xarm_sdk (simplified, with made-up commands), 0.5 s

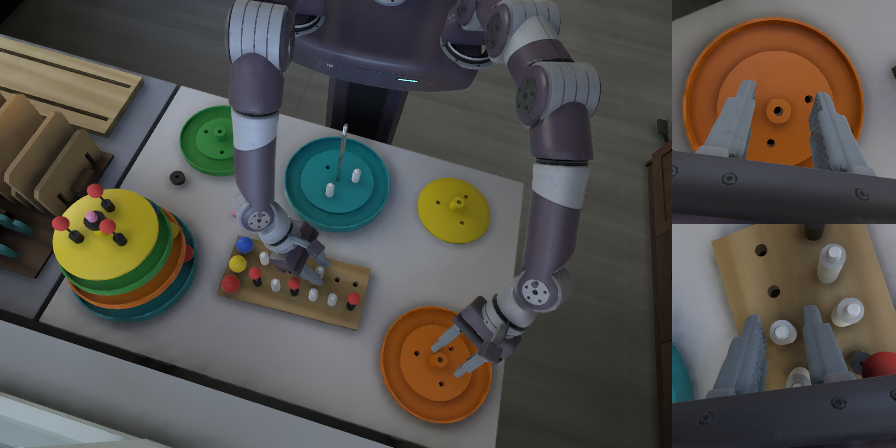R 542 -41 42, 12 56 -82, 98 -22 -1, 32. L 681 220 111, 39 -33 -86, -65 -76 0, 46. Base. Camera 837 -24 887, -44 0 -90, -16 98 8
right.set_servo_cartesian([541.6, -41.2, 42.3, -179.0, -35.0, 76.6])
right.set_gripper_position(293)
left.set_servo_cartesian([680.9, 220.3, 110.9, 180.0, -30.8, -40.7])
left.set_gripper_position(412)
base.move(0.0, 0.0, 0.0)

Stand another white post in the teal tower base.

right.set_servo_cartesian([542.2, -41.0, 48.1, -179.0, -35.0, 76.6])
right.set_gripper_position(85)
left.set_servo_cartesian([681.1, 220.1, 110.7, 180.0, -30.8, -40.7])
base.move(-0.2, 0.3, 0.0)
